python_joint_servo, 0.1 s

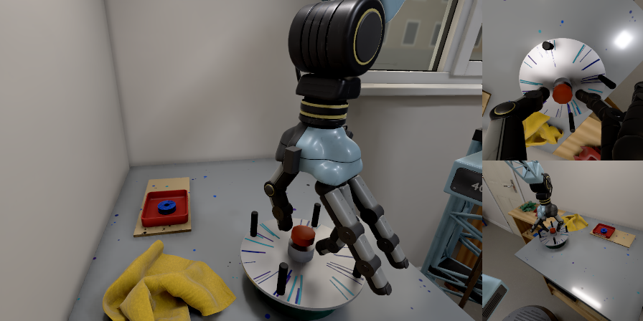R joints 49 26 39 121 -25 41 -95, 577 -146 106, 1 0 -100, -21 98 0, 48, tips 0 -37 175, 30 125 157, 0 35 178, -30 125 157. Torso joints 490. Camera 836 87 361, -47 -79 -38, -87 50 3
arm.servo_j([0.847, 0.448, 0.681, 2.117, -0.435, 0.707, -1.664])
arm.gripper.move(0.048)
arm.move_thumb(0.000, -0.037, 0.175)
arm.move_index(0.030, 0.125, 0.157)
arm.move_middle(0.000, 0.035, 0.178)
arm.move_ring(-0.030, 0.125, 0.157)
torso.move(0.490)

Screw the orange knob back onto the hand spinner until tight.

arm.servo_j([0.901, 0.469, 0.750, 2.117, -0.485, 0.721, -1.905])
arm.move_index(0.030, 0.126, 0.156)
